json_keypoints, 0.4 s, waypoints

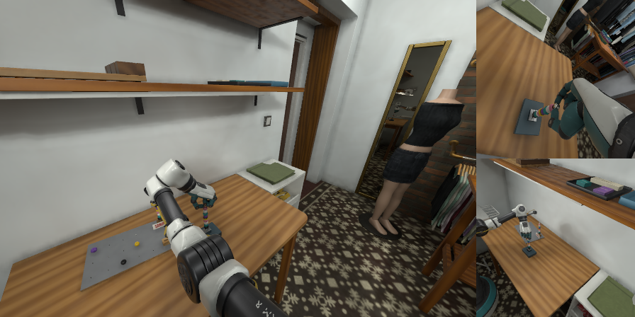R 642 -194 167, 0 0 -100, -4 -100 0, 3, tips 17 34 106, 19 59 108, 7 44 63, -10 42 56, -22 42 51. Base. Camera 107 -46 628, 80 -44 -40, -47 -88 3
{"arm": {"points": [642.2, -194.5, 286.9, 642.1, -182.8, 166.9, 641.1, -205.9, 166.9], "thumb": [17.2, 33.7, 105.8], "index": [18.6, 59.2, 107.8], "middle": [6.7, 44.5, 62.9], "ring": [-10.0, 42.5, 56.2], "little": [-21.7, 41.6, 51.1]}, "base": [0.0, 0.0, 0.000]}

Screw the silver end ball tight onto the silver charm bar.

{"arm": {"points": [642.6, -196.9, 285.7, 633.6, -184.2, 165.7, 650.5, -209.3, 165.6], "thumb": [17.2, 28.5, 107.3], "index": [18.6, 62.8, 107.8], "ring": [-10.5, 42.0, 56.7], "little": [-21.1, 40.8, 51.6]}, "base": [-0.4, -0.4, -0.001]}
